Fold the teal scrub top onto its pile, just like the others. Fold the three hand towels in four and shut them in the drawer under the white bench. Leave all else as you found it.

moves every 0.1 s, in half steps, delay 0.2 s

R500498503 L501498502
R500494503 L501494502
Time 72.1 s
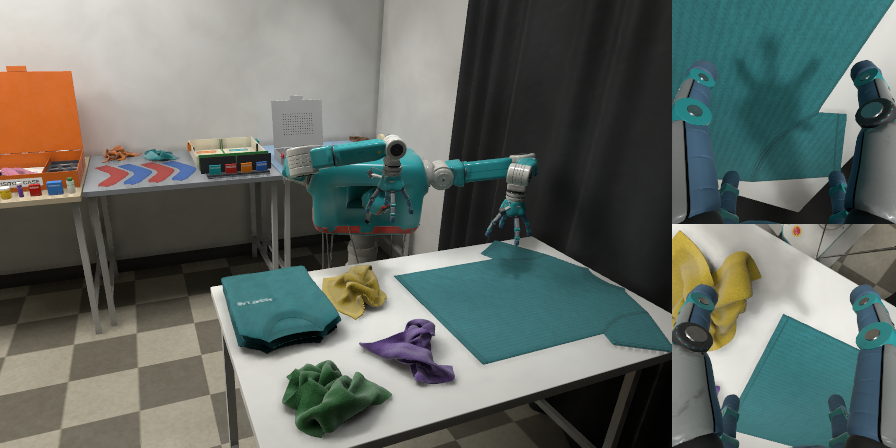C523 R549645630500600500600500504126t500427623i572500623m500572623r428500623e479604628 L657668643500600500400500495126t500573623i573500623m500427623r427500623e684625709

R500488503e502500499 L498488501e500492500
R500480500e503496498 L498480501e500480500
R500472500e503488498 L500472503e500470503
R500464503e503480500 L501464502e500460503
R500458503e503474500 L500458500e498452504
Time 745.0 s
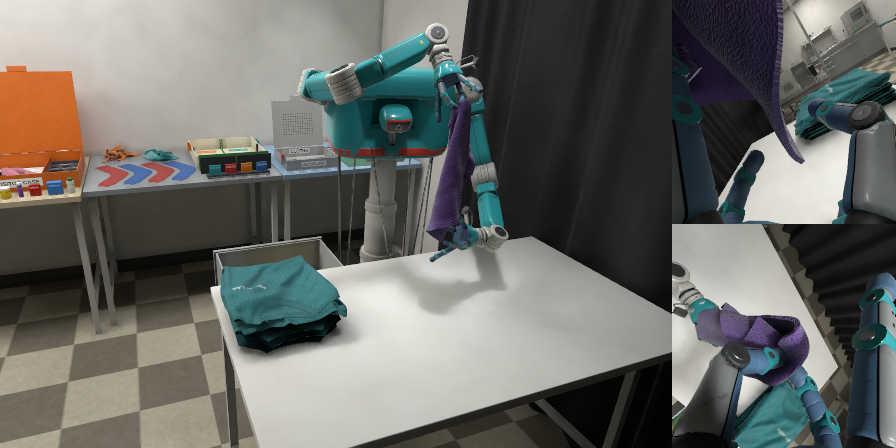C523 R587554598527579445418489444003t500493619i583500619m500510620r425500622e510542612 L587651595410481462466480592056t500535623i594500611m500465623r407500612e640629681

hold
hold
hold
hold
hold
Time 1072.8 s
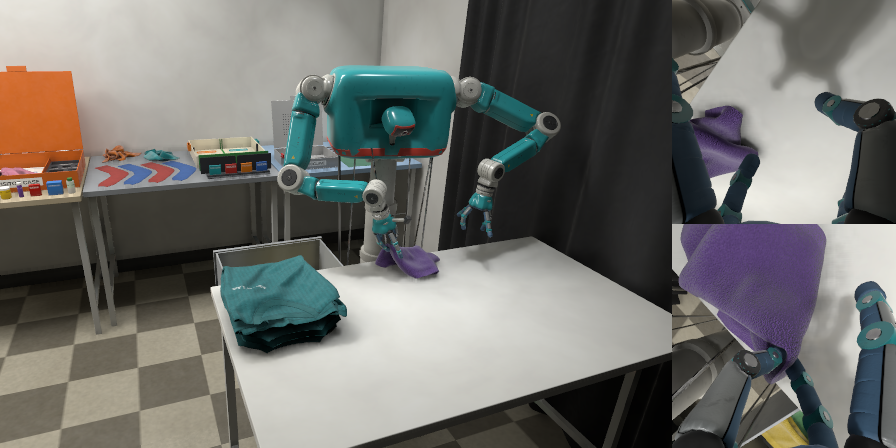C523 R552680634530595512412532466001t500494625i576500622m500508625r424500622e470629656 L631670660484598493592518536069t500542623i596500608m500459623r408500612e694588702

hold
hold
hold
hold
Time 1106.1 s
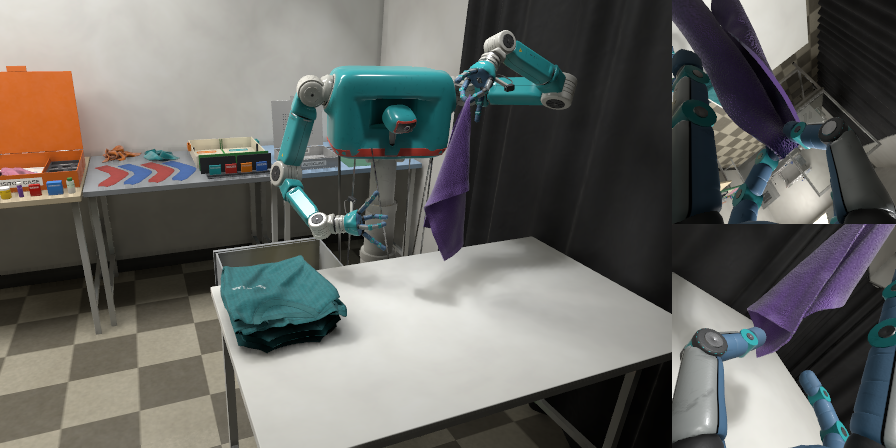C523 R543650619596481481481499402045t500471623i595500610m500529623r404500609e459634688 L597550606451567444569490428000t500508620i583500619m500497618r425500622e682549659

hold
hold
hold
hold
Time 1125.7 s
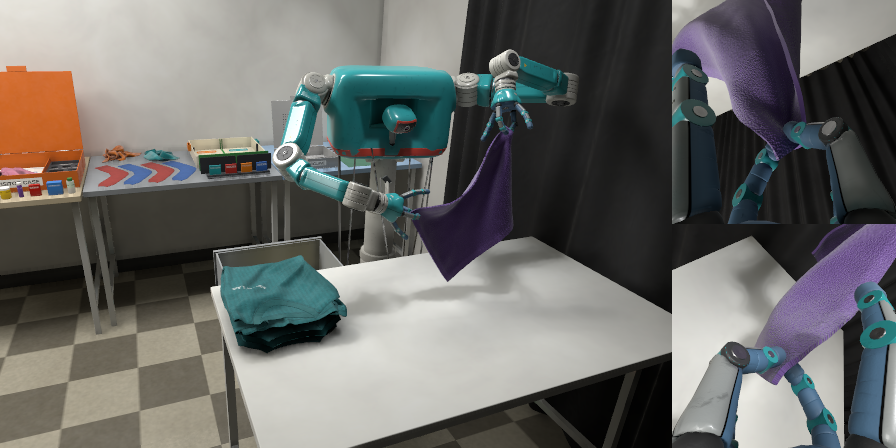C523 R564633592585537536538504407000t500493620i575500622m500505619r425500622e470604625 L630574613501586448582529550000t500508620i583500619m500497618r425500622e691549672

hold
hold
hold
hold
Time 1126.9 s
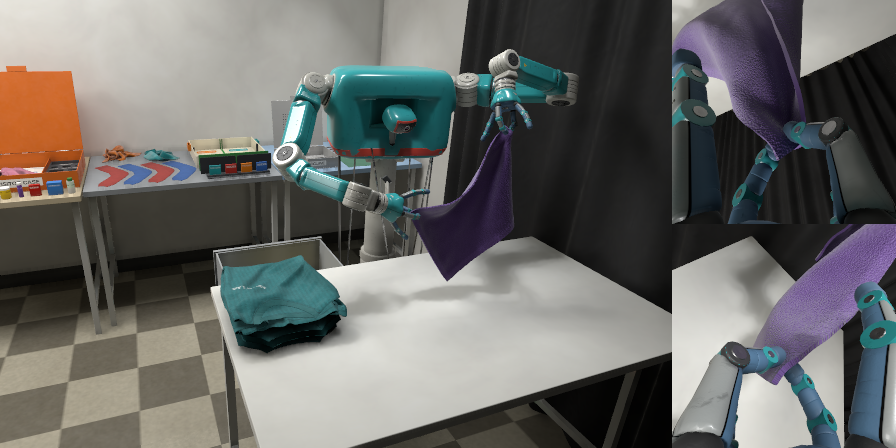C523 R564633592585537536538504407000t500493620i575500622m500505619r425500622e470604625 L630574613501586448582529550000t500508620i583500619m500497618r425500622e691549672

hold
hold
hold
hold
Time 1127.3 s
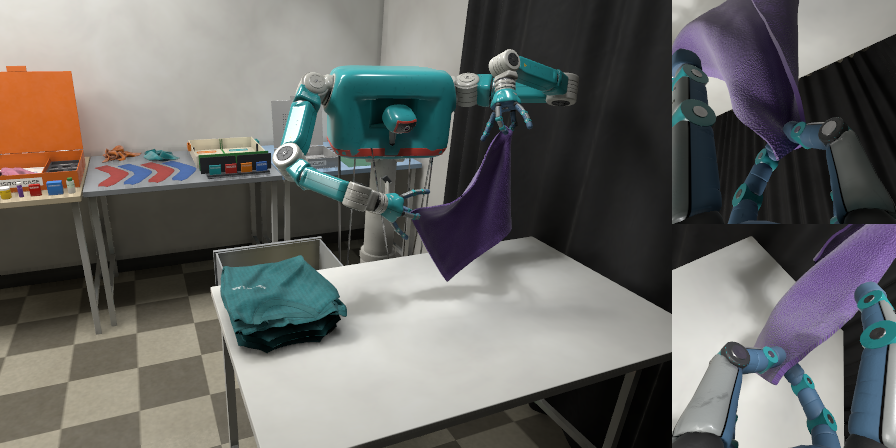C523 R564633592585537536538504407000t500493620i575500622m500505619r425500622e470604625 L630574613501586448582529550000t500508620i583500619m500497618r425500622e691549672

hold
hold
hold
hold
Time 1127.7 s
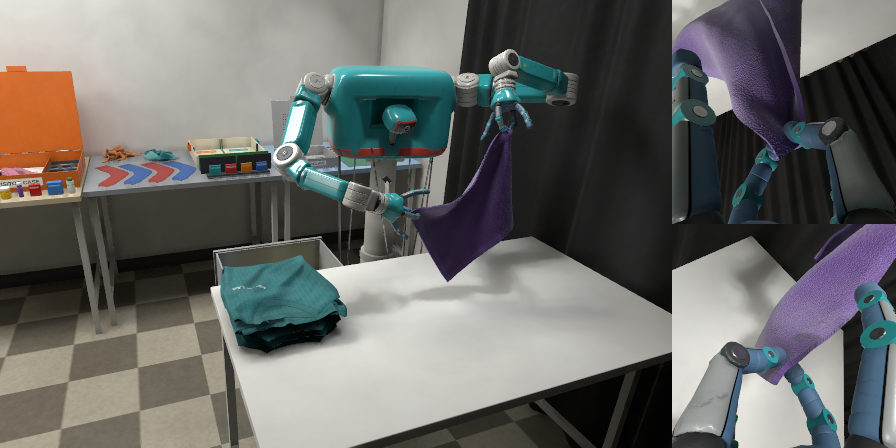C523 R564633592585537536538504407000t500493620i575500622m500505619r425500622e470604625 L630574613501586448582529550000t500508620i583500619m500497618r425500622e691549672

hold
hold
hold
hold
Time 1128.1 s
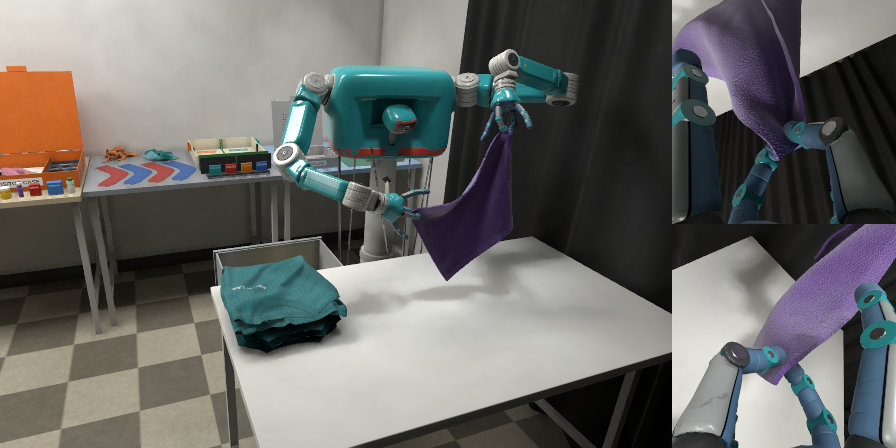C523 R564633592585537536538504407000t500493620i575500622m500505619r425500622e470604625 L630574613501586448582529550000t500508620i583500619m500497618r425500622e691549672

hold
hold
hold
hold
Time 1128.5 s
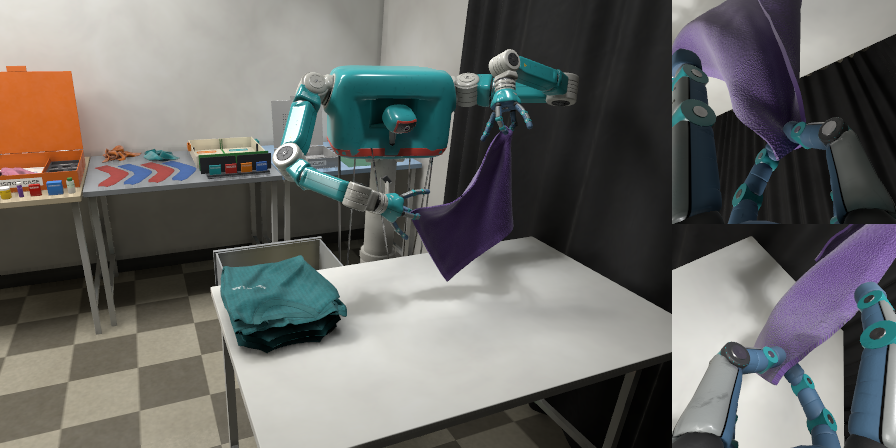C523 R564633592585537536538504407000t500493620i575500622m500505619r425500622e470604625 L630574613501586448582529550000t500508620i583500619m500497618r425500622e691549672

hold
hold
hold
hold
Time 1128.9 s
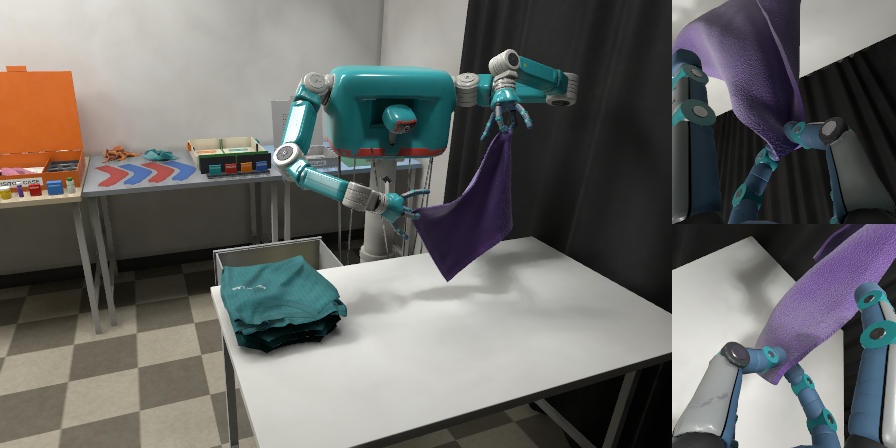C523 R564633592585537536538504407000t500493620i575500622m500505619r425500622e470604625 L630574613501586448582529550000t500508620i583500619m500497618r425500622e691549672

hold
hold
hold
hold
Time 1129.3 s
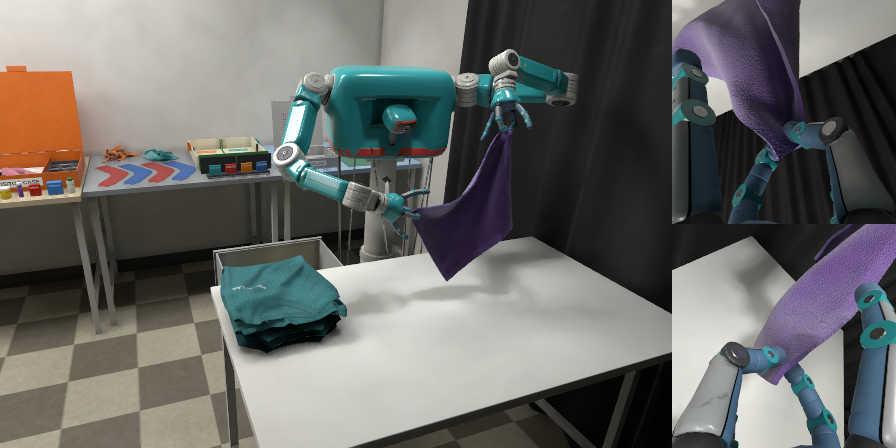C523 R564633592585537536538504407000t500493620i575500622m500505619r425500622e470604625 L630574613501586448582529550000t500508620i583500619m500497618r425500622e691549672

R499494502498500504500 L503502504501496503500
R497492501496498507500 L506506506503490504500
R496490498496498511500 L512512507507484504500
R496490498495498513500 L516518509509480505500
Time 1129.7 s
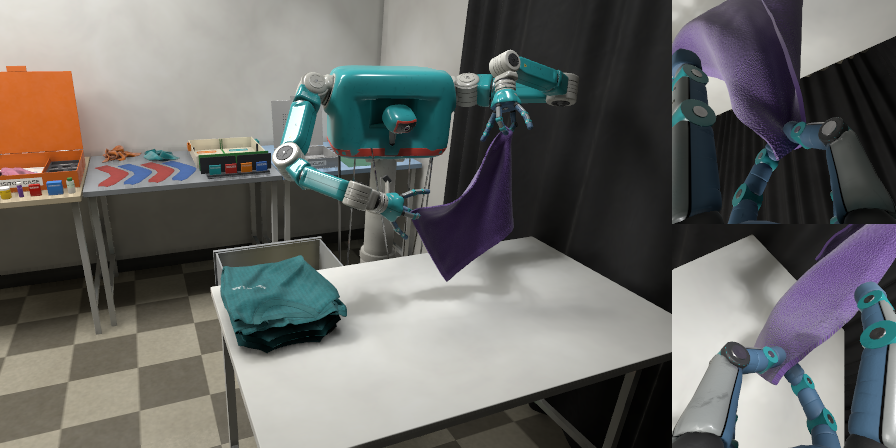C523 R564633592584541536538503408000t500493620i575500622m500505619r425500622e469603625 L631575613502586450579530554000t500508620i583500619m500497618r425500622e691549673

R497486496493498517500 L519522511510476507500
R496486498493498521500 L521524511510472507500
R496484498493498521500 L523526512510470507500
R498484499493498521500 L521528511510470507500
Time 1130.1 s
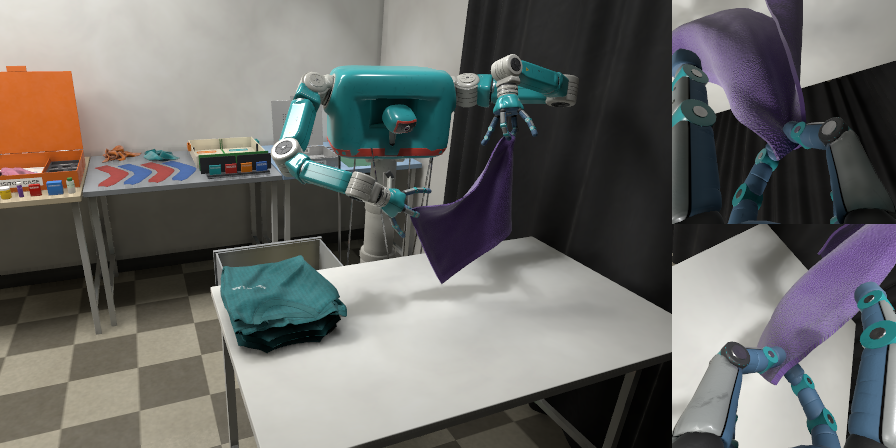C523 R563631591578552535539504408000t500493620i575500622m500505619r425500622e469598621 L635580615506589456567529568000t500508620i583500619m500498618r425500622e692551674

R498484499493498521500 L521530511510472507500
R499484502491498520500 L521530511511472508500
R501484503490498522500 L523530512510470510500
R503486504490500522500e503460481 L521530511510470507500
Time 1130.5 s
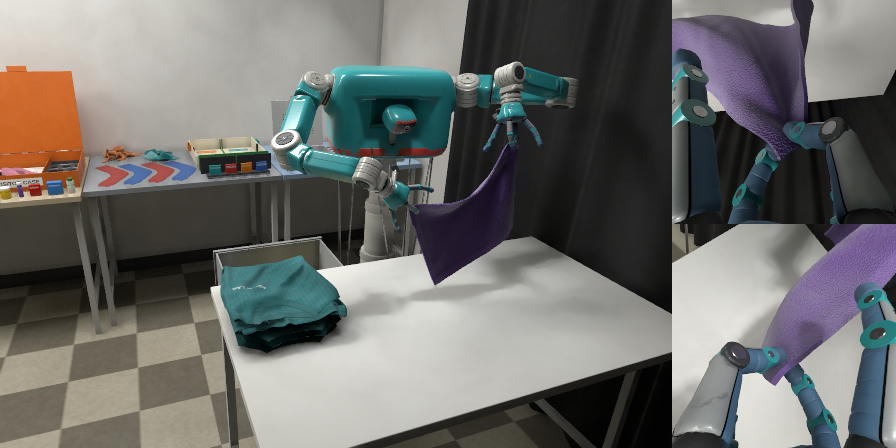C523 R563628591567567532539505408000t500493620i575500622m500505619r425500622e469591617 L640588617509593466547527584000t500508620i583500619m500498618r425500622e693553676

R503486504489502519500 L520530513510472507500e508506515
R501484503489502519500 L520532513510472507500e506506515
R503484504489500519500 L520532513510472507500e506508515
R504486505489500519500 L520532513511472508500e505510512
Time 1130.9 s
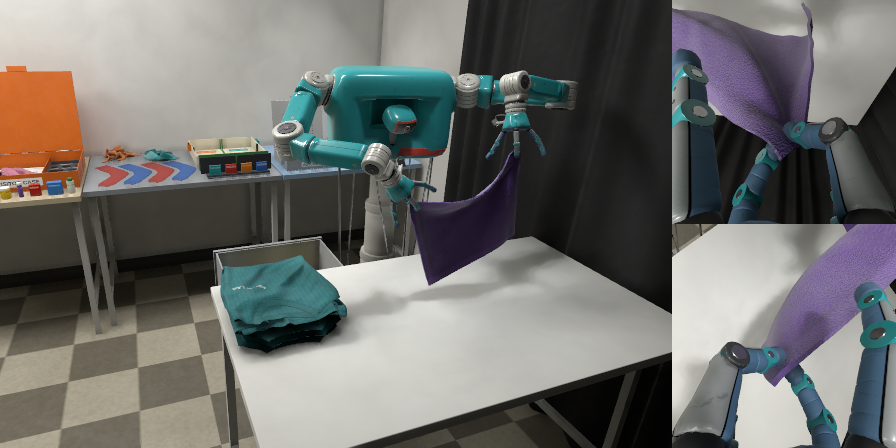C523 R563626591558577527538504408000t500493620i575500622m500505619r425500622e470583613 L644594620510596473529523593000t500508620i583500619m500498618r425500622e694554679

R504488505491502520500 L518532512511472508500e507508513
R504486505492502519500 L517532514510472507500e506512515
R504486505490500518500 L517532514510474507500e506510515
R506484506490500518500 L517532514510474507500
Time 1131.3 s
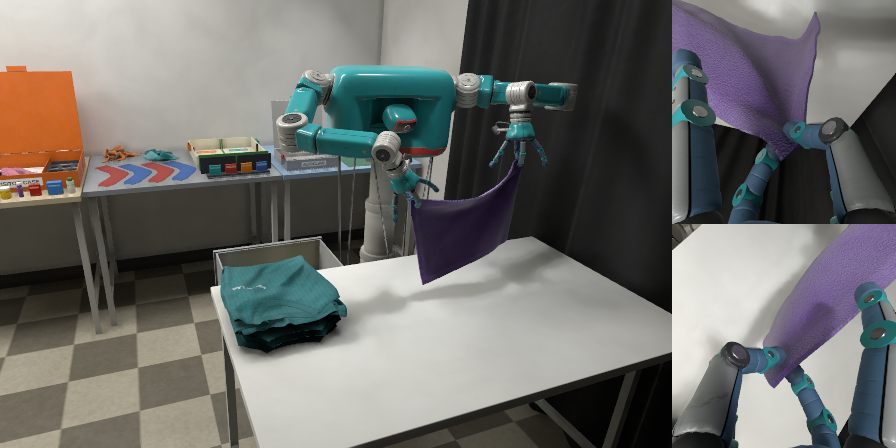C523 R564624591545587520536503407000t500493620i575500622m500505619r425500622e474577611 L649603623508598484505516599000t500508620i583500619m500498618r425500622e695557682

R507484508492500519500 L517534514510472507500
R508486507490500518500 L516534513510472507500
R508486507490500518500 L516534513510472507500
R508486507490500518500 L514534512510474507500
